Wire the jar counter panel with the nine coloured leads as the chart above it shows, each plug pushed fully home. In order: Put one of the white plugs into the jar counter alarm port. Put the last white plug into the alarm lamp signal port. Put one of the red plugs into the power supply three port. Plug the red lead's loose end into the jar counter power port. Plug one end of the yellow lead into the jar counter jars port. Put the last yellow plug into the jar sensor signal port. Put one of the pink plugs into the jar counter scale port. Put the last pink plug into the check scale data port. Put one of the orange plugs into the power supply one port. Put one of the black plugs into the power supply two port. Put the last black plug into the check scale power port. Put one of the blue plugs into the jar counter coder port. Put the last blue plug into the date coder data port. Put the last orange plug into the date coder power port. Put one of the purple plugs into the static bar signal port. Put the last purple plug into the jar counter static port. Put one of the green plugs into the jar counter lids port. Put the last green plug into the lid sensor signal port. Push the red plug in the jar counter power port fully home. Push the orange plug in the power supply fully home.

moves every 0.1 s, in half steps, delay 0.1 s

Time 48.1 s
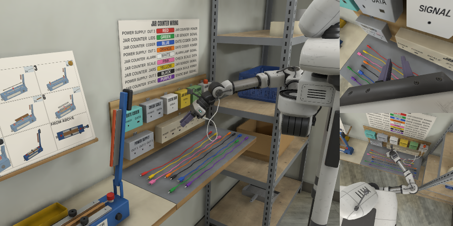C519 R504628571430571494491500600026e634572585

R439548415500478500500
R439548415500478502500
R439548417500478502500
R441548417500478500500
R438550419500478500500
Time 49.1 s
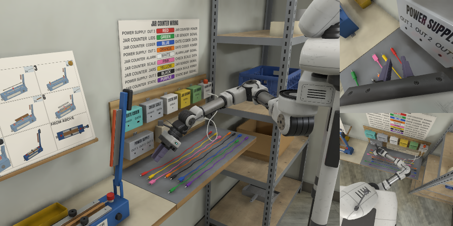C519 R475654533437571469456500590026e591590589

R487518491
hold
hold
R502500500
R498502498
R485508491e480498494
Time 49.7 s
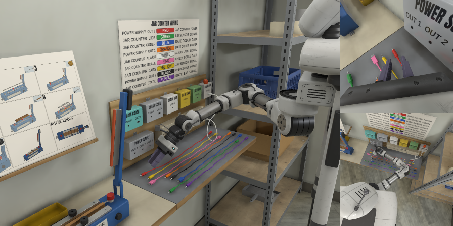C519 R473656532437571468454500589026e589592589

R469516481
R462524477
R464530479
R477528486
R489524493
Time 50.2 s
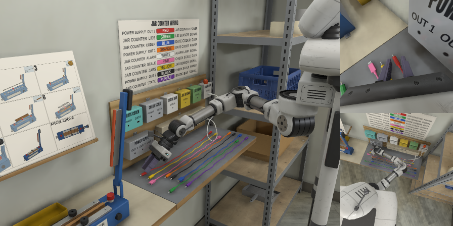C519 R465662527437571468454500589026e579595586

R496514498
hold
hold
R500500500500500500474
hold
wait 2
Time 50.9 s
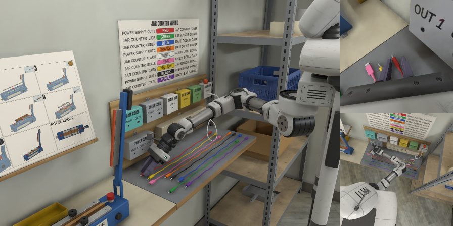C519 R465664527437571468454500589026e579597585

hold
hold
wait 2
R504492502500506498500
R508482505500514498500
R513470507500522500500
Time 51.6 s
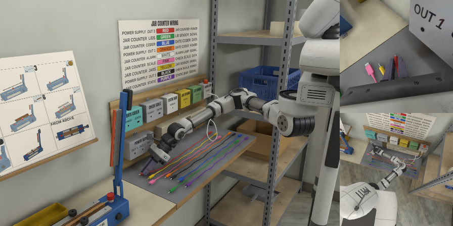C519 R465663527437571469457500590011e579595586

R519464510500528500500
R523458514500534500500
R525456514500536498500
R529456518500538498500
R530458523502538500500
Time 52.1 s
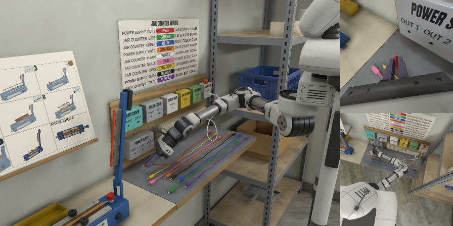C519 R470654530431571485479500598011e584596587

R530464527502538500500
R530468530500538500500
R527476534500538498500
R523480538500538498500
R517486541500538498500
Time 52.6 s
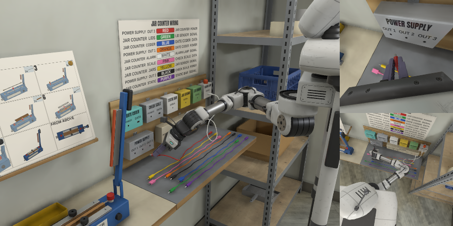C519 R478645538431571511516500599011e588595588

R513490543500538498500e490492497
R505496543500538498500e484492497
R499500542500536498500
R493504536502534500500
R488504529502530500500
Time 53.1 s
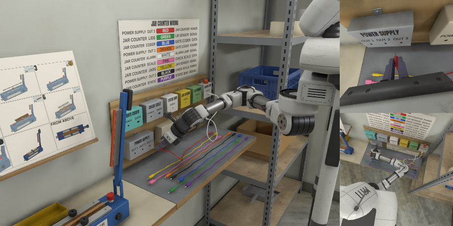C519 R480643549439572532547500588011e584594587

R488506519500524500500
R491504513500518498500
R494502505
R498500502
hold
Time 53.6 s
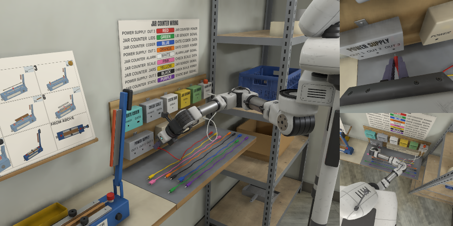C519 R478644552445572542561500580011e579595586

hold
R492502505500500502500
R483502509
R481502511
R483500511
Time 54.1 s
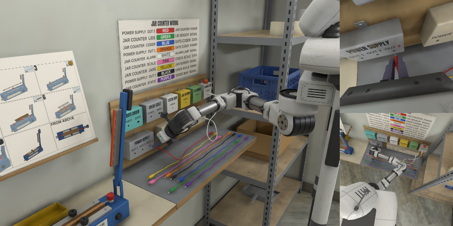C519 R476644554445572542561500579011e578595585

R483500511
R483500511
R483500513
R483500513
hold
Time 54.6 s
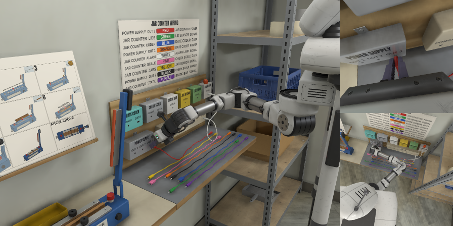C519 R473644555445573542561500580011e577595585

hold
R496500504
R500500502
R500500500
hold
